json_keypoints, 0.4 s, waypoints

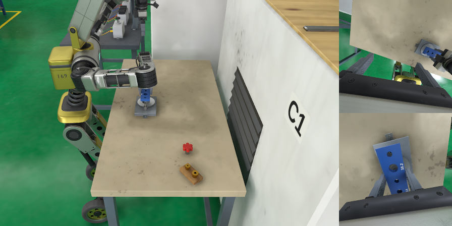R 341 -44 956, 0 -1 -100, -99 14 0, 50. L 355 231 1206, 0 0 -100, 0 -100 0, 110. Base. Camera 244 -1372 1820, 14 78 -60, 99 -16 2
{"right": {"points": [341.0, -43.2, 1076.1, 375.5, -48.8, 956.1, 306.2, -39.0, 956.2]}, "left": {"points": [354.7, 230.8, 1326.0, 354.8, 165.7, 1206.1, 354.7, 295.7, 1206.0]}, "base": [0.0, 0.0, 0.000]}

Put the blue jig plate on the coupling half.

{"right": {"points": [340.9, -44.2, 1061.5, 370.4, -49.1, 941.5, 311.2, -40.7, 941.5]}, "left": {"points": [354.5, 231.2, 1326.8, 354.6, 166.1, 1206.9, 354.5, 296.1, 1206.8]}, "base": [-0.7, 0.0, 0.000]}
